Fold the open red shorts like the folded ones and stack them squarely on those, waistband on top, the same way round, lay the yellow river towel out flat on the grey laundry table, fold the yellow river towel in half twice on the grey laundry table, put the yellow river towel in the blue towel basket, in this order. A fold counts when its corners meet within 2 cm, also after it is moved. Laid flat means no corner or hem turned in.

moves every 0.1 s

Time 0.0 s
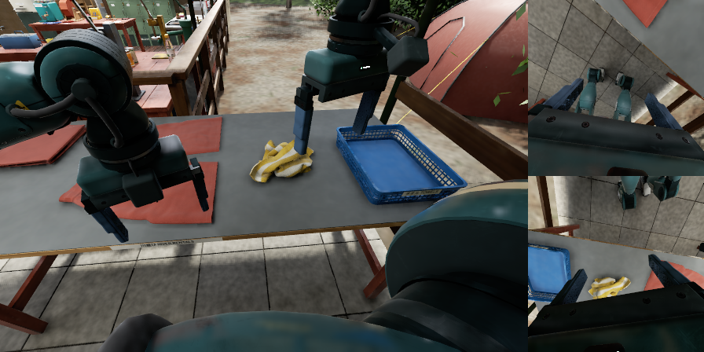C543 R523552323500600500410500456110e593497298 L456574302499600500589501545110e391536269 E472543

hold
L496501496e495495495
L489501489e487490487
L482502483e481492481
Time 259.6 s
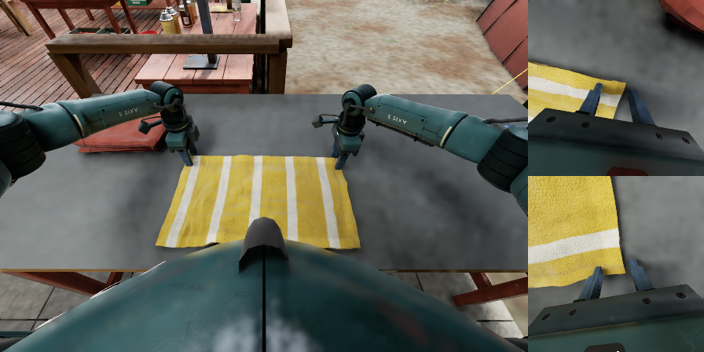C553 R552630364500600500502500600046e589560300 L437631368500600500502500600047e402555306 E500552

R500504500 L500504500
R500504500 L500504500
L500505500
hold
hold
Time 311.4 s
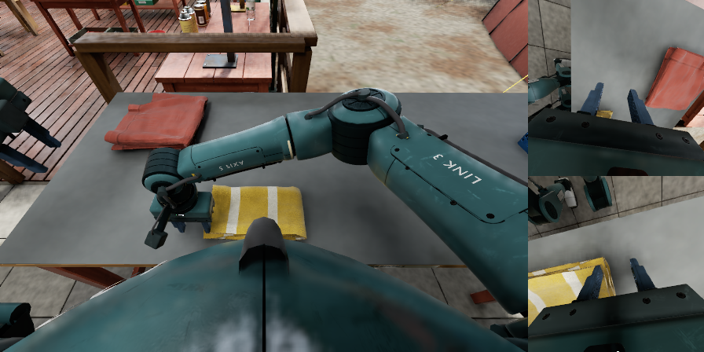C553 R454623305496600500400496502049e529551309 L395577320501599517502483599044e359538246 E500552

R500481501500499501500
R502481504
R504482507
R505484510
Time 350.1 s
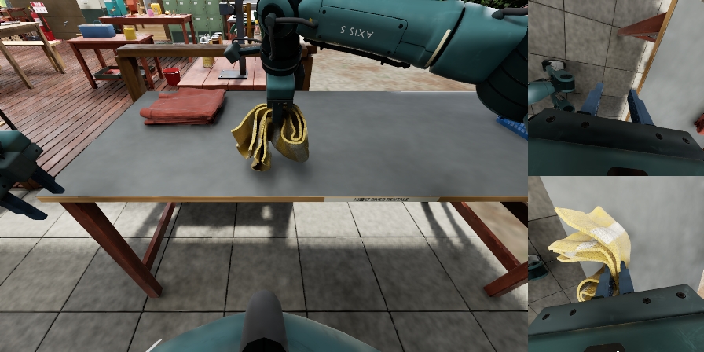C542 R503560365501594535501465594010e566519306 L395580319501598517502482598044e359541245 E500542

hold
hold
R500498500 L500498500
R500493500e500492500 L500493500e500493500
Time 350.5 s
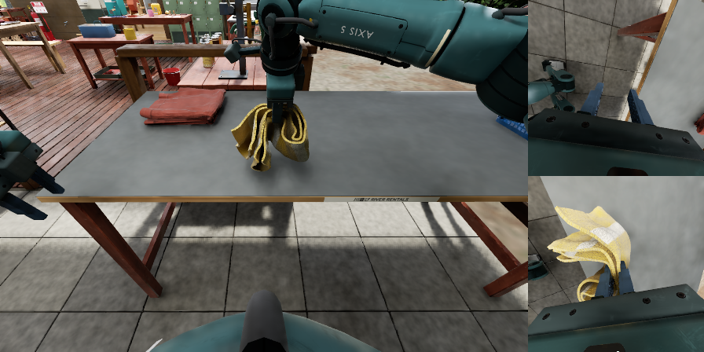C542 R503560365501594535501465594010e566518306 L395580319501598517502483598044e359541245 E500542

R500485499e501484500 L500486500e500485500
R500478499e500478500 L500479500e500479500
R500474500e500476499 L500474500e500477501
R500473500e499475499 L500473500e500477501
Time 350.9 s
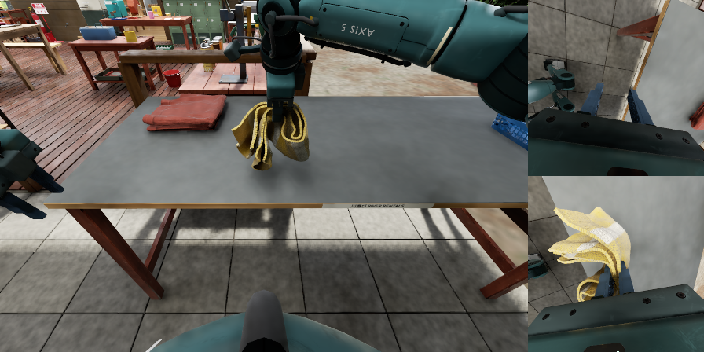C542 R503559365501594535501465594010e566518306 L395579319501598518502482598044e359541245 E500542

R500476500e500477500 L500477500e500478500
R500478500e500478500 L500478500e500478500
R500478500e500478500 L500478500e500477500
R500476500e500477500 L500476500e500477500
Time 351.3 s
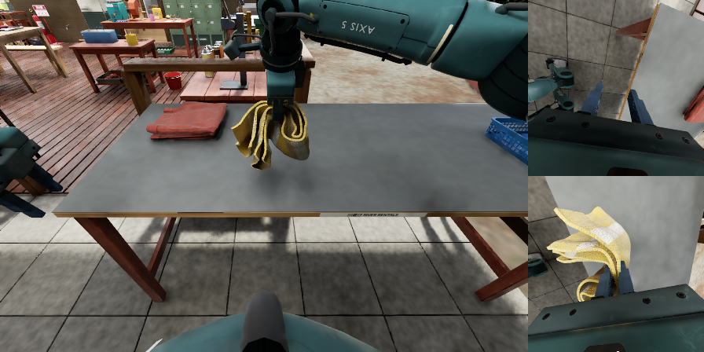C542 R503559365501594535501465594010e566518306 L395579319501598517502483598044e359541245 E500542

R500477500e500477500 L500477500e500477500
R500477500e500477500 L500478500e500477500
R500480500e501478500 L500481500e500477499
R500486499e501482501 L500486500e500480498
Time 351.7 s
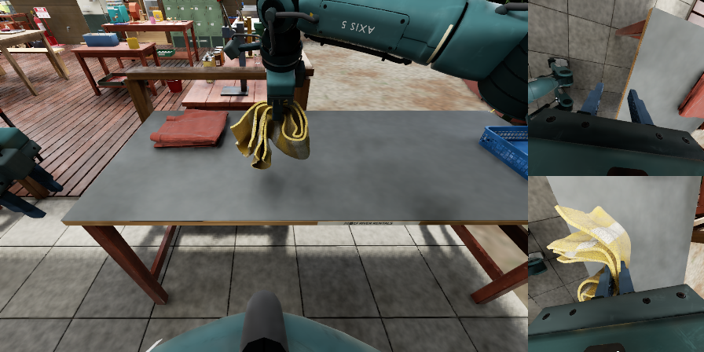C542 R503559365501594535501465594010e566518306 L395579319501598517502483598044e359541245 E500542

R500494500 L500493500e500489499
R500499500
hold
hold
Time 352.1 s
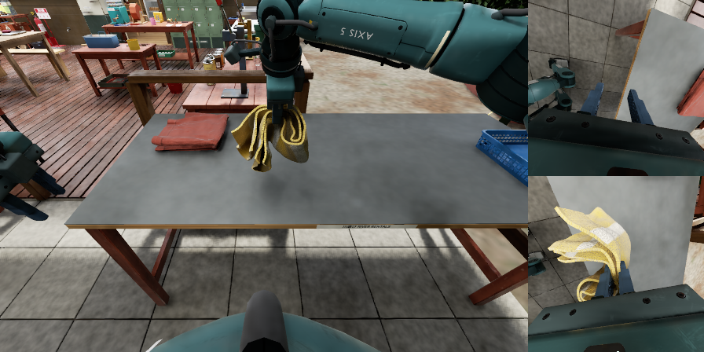C542 R503561365501594535501465594010e566519306 L395581319501598517502483598044e359541245 E500542

hold
hold
hold
hold
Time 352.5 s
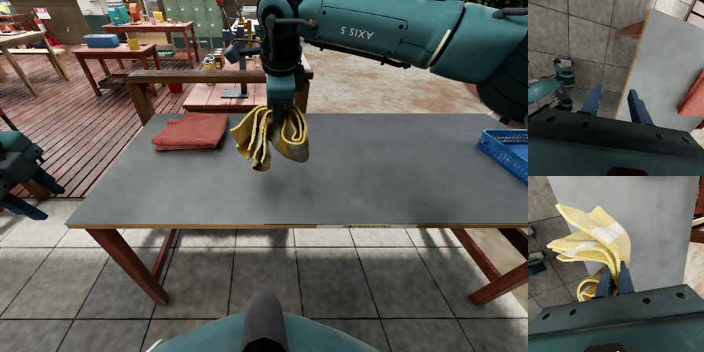C542 R503560365501594535501465594010e566518306 L395581319501598517502483598044e359541245 E500542

hold
hold
hold
hold
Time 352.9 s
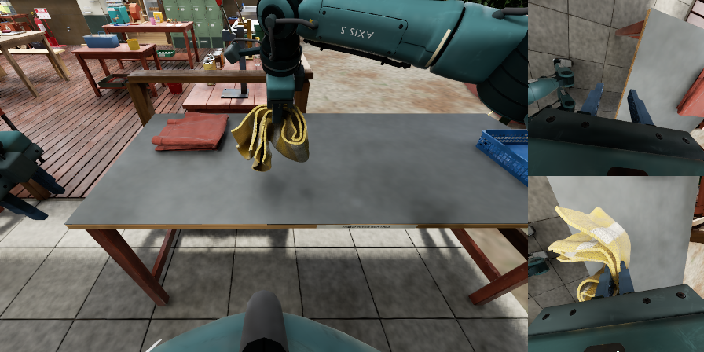C542 R503560365501594535501465594010e566518306 L395581319501598518502482598044e359541245 E500542

R502500499499498501500
R504500499499496501500
R506500498500495500500
R506500498500494500500
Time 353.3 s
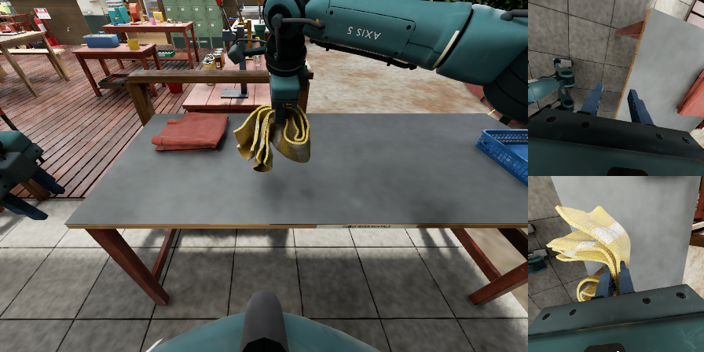C542 R504560364498594535497465594010e568519306 L395580319501598518502482598044e359541245 E500542

R507500498500493500500
R507501498499492500500
R508501498499492500500
R508501497500492500500
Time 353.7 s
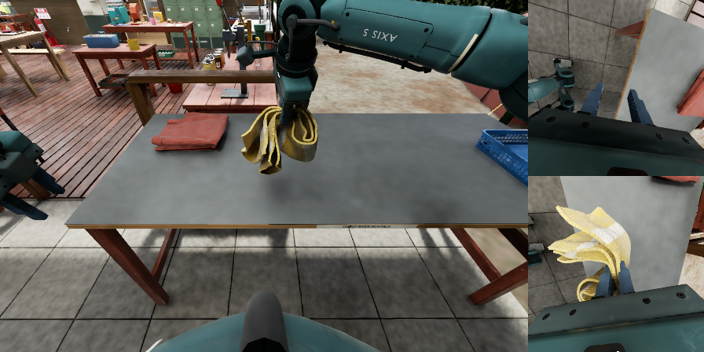C542 R508561363495594534487466593010e573520305 L395581319501598517502482598044e359541245 E500542

R509500497500491500500
R510500497500491500500
R511501497500490500500
R511501497500490500500
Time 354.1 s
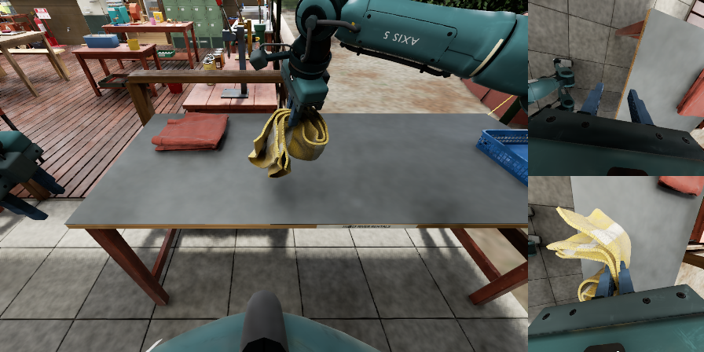C542 R512561362490594533475465590010e579521303 L395581319501598517502482598044e359541245 E500542

R511501497500489500500
R512501496500489499500
R513501496500489499500
R513501496500488500500
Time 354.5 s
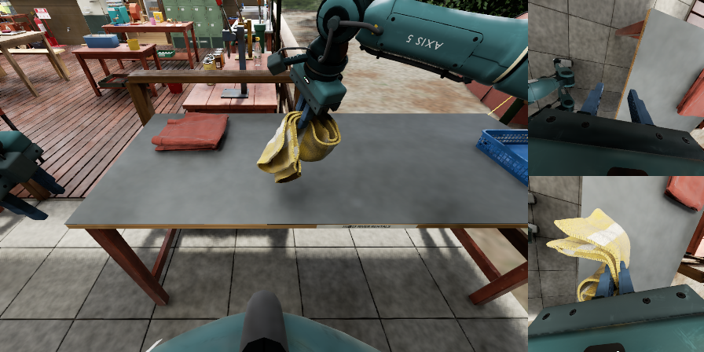C542 R516562361486594532462465586010e585523301 L395580319501598517502482598044e359541245 E500542

R513501496500488500500
R514502496500488500500
R514502495499488500500
R515502495499488500500
